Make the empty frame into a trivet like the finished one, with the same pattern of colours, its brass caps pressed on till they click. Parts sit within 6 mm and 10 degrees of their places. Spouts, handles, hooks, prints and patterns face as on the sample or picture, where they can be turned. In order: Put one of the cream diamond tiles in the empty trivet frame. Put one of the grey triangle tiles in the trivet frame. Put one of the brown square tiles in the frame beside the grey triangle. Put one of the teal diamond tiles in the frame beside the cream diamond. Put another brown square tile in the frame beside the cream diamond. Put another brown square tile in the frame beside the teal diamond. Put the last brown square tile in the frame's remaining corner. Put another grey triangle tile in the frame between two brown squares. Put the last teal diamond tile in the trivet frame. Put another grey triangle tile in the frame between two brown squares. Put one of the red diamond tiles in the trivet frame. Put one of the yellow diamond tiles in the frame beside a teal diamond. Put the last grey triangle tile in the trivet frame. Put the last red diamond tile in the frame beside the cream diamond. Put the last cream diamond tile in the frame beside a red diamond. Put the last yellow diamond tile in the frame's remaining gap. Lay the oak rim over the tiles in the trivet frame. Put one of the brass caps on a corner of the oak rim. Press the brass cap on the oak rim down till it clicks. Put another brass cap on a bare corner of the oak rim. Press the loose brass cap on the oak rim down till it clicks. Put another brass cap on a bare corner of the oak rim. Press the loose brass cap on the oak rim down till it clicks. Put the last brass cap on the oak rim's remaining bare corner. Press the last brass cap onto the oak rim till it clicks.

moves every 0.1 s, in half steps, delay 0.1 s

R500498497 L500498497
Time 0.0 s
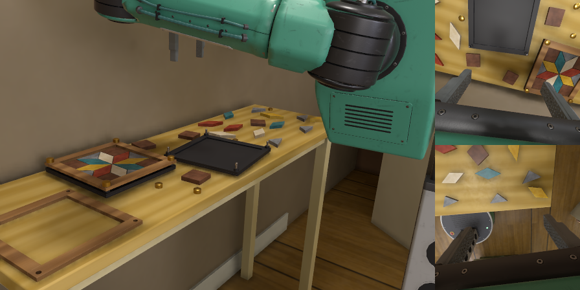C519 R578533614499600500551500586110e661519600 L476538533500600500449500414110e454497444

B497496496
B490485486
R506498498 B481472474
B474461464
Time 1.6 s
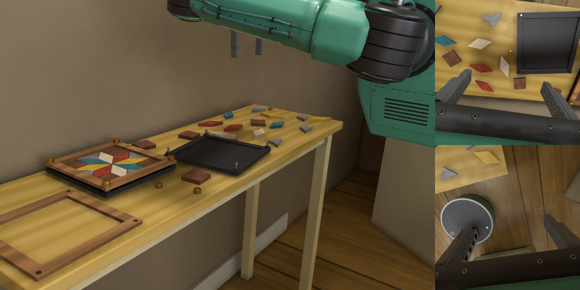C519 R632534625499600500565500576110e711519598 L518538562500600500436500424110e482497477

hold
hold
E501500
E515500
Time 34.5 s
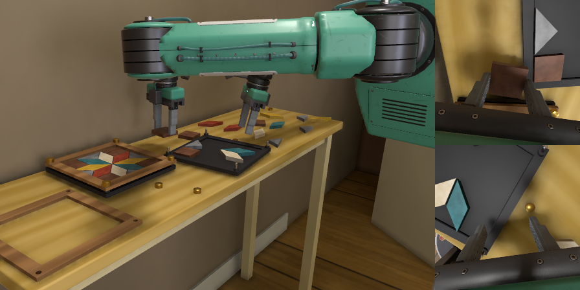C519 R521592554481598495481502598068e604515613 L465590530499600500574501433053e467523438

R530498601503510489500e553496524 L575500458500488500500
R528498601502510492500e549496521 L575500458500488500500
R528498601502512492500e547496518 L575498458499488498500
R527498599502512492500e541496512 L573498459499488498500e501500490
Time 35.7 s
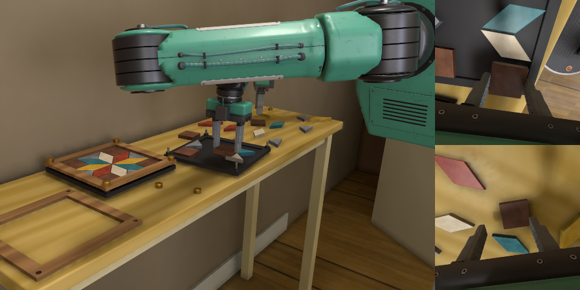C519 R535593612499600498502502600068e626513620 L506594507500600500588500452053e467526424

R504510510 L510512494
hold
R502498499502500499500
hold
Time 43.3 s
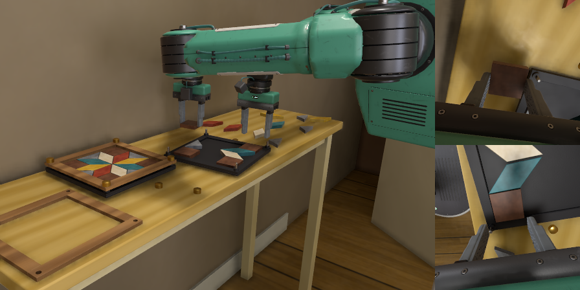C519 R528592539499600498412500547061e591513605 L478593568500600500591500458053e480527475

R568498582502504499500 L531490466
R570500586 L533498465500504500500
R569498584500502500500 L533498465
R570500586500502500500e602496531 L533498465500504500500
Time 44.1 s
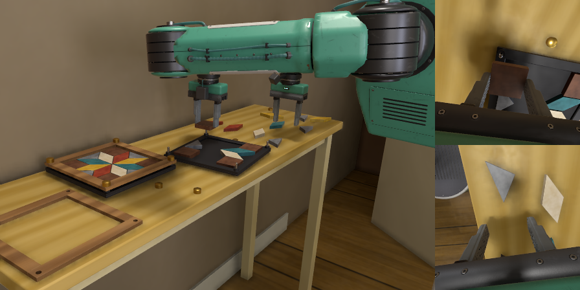C519 R556592575499600499414500551061e634510621 L491591555500600501589501454053e474526463

R568498582 L512526485500502500500
R561498575500502500500 L506518491
R552500564500504500500e567500494
R540512546 L501498497
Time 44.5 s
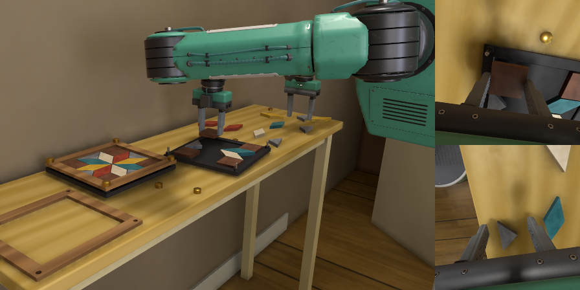C519 R570592593499600499415499552061e656511621 L494596552500600501588500453053e473529461

R526522531
R514518515
hold
hold
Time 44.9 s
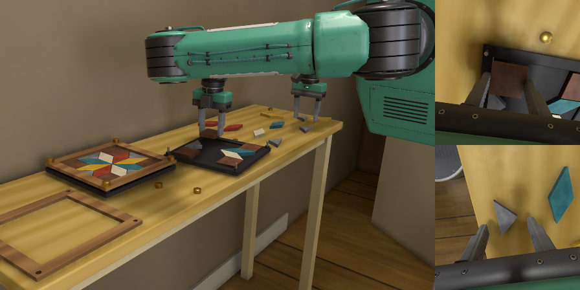C519 R576596601499600499415500553061e664512621 L494596552500600501588500453053e473528462

hold
L501498497
R501500497500500500490 L501500497
R501514497 L501506497
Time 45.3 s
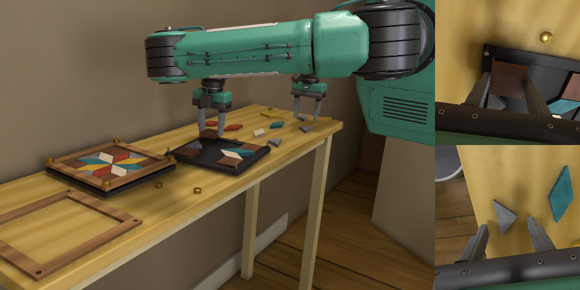C519 R576595601499600499415499553061e664512620 L494596552500600501588500453053e473528462

R501528497502502499500 L501512497
R501532497 L501516497
R499528498 L501514497
R501520497 L501514497
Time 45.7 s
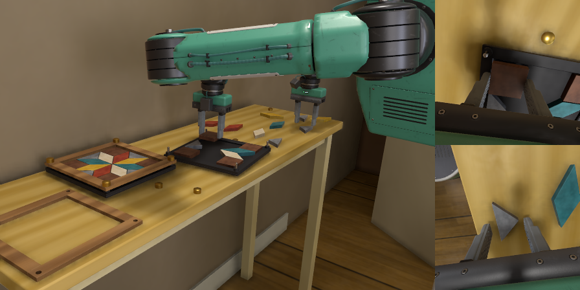C519 R576600601499600500416500554051e662514621 L494599552500600500588500453053e474530462

R501512497 L501512497
R501504497 L501506497
L501502497500500500500
hold
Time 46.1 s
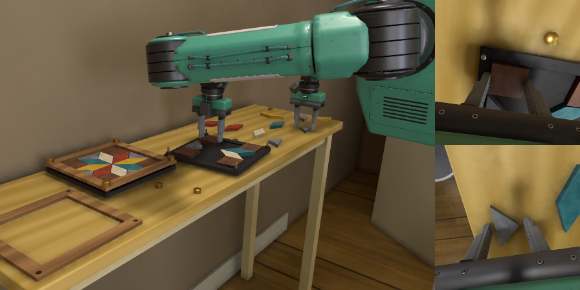C519 R576604601499600500416500554051e661515621 L494601552500600500588500453053e474531462

hold
R501498497500500500460 L501498497500500500510
R501498497500500500460 L501498497500500500508
R501498497500500500460
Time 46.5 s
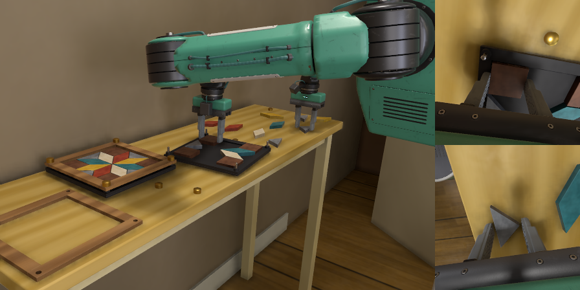C519 R576604601499600500416500554036e661515621 L494601552500600500588500453062e474531462

R501498497500500500490
R501488497500500500490 L499490498
R501472497500500500490 L499474498
R494458490500502500500e494482501 L497458495e498492504
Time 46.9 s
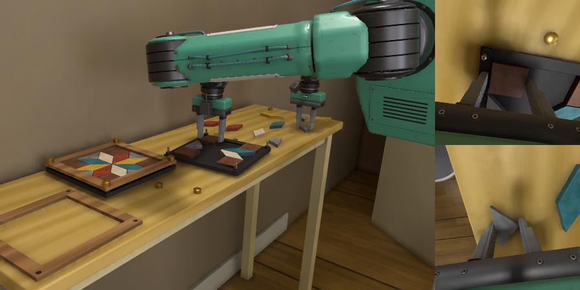C519 R576603601499600499416500554036e662515621 L493600552500600500588500453061e474531462

R482450478500508500500e478478502 L490452492e494478499
R464450461502518499500 L478462490500498500500
R449454445502526499500 L467478488500496500500
R438468430500530500500 L459496483500496500500
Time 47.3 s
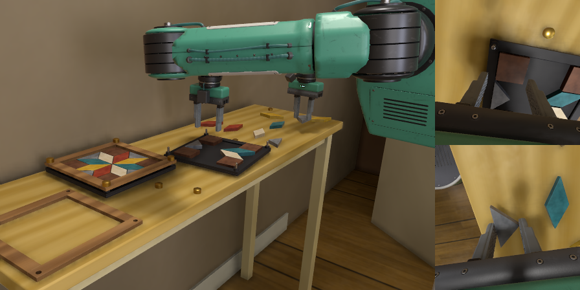C519 R571593595500600500421500561036e658511621 L490592551500600500589500454061e473526460

R427484421500536500500e398490503 L453500482500496500500
R424494416500538500500 L451500481500494500500
R423498414500540500500 L449498482500494500500
R424500416500540500500 L451498481500496500500
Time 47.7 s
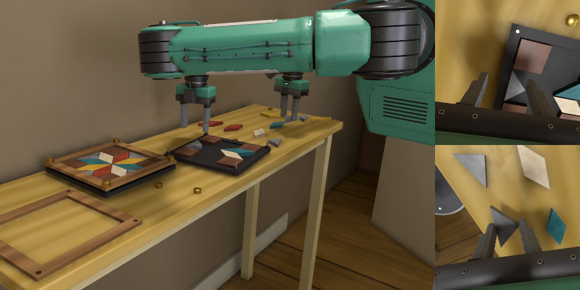C519 R556590579500600500440500580036e638509622 L480592547500600500590500457061e471525456

R422498417501540502500e384506473 L449496482500494500500
R423498414501540502500e388502468 L451498481501494502500
R423496414500540500500e387504460 L451498481501494502500
R423496414500538500500e395506457 L451496481500496500500
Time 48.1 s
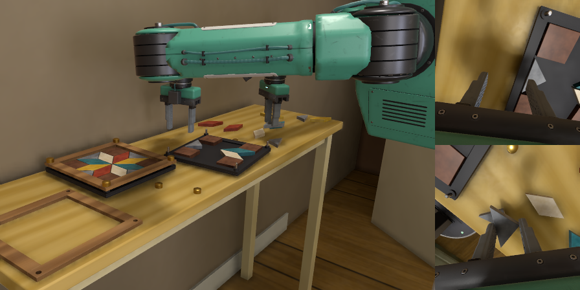C519 R539590561501600500465500594036e614510616 L469592544500600500592500461061e470526452

R425500415501538502500e397512449 L451500481500496500500
R424500416499540503500e404512444 L452498483500494500500
R425498417499540503500 L452496483500494500500
R425498417499540503500 L455492485500496500500
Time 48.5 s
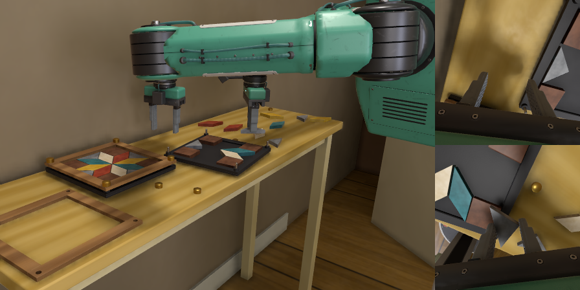C519 R523590543501600499494501600036e592512606 L459592540500600500593500464061e469525449

R425498417501538502500 L461492487501496502500
R424498416501538502500e417512424 L468492490501496502500
R424498416499540503500e424506420 L478494490
R430502421499538503500 L487496494498498501500
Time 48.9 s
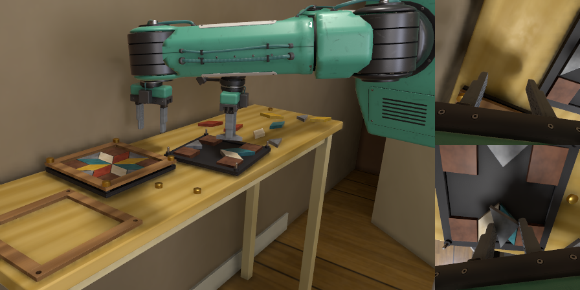C519 R506590524501600499523501597036e574514591 L450591538500600501594500467061e469525447

R439510432499532503500
R453520447499526503500 L504496502
R467526462499518503500
R480522479498510501500
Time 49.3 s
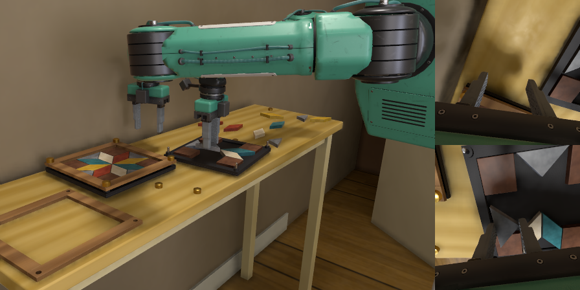C519 R494593511500600499544501590036e562518575 L449591537500600500595500467061e469525447

R495512492500504500500
hold
hold
hold
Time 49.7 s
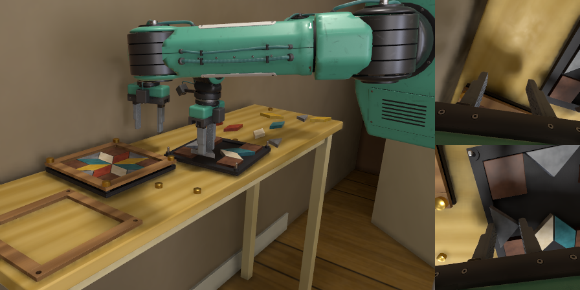C519 R492596509500600498547501588036e560520571 L449591537500600500595500467061e469524447

hold
hold
R504498502
hold
R504498502
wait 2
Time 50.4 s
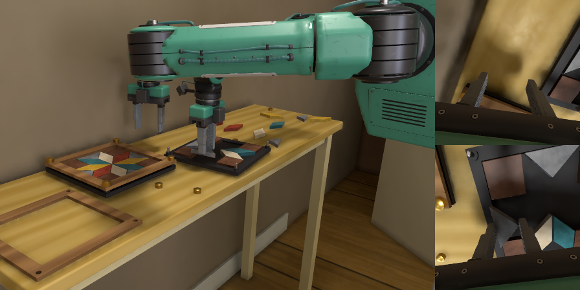C519 R492596509500600498547501589036e560520572 L449591537500600500595500467061e469524447

R503506501498500501500
R503514501498502501500
R503518501
R503514501e496506493
R503512501
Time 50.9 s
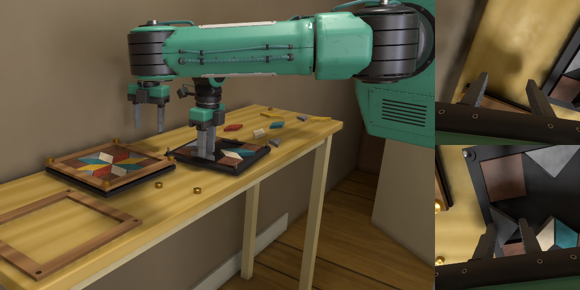C519 R492599509500600498547502588036e560522572 L449591537500600500595500467061e469525447

R502510499 L504496500
hold
R503502501
L503498501
